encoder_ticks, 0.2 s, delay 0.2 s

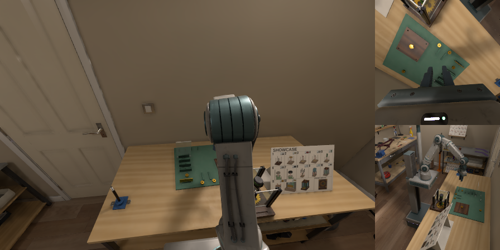R joints -18 22 -34 103 14 60 -64, 532 -72 300, 0 -1 -100, -69 72 0, 23. Torso joints 600. Base. Camera 12 142 811, 83 -7 -55, -9 -100 0
1841,2300,1665,3215,2202,2726,1318,23,600,0,0,2048

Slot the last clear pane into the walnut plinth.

1851,2428,1765,3040,2222,2761,1184,23,600,0,0,2048
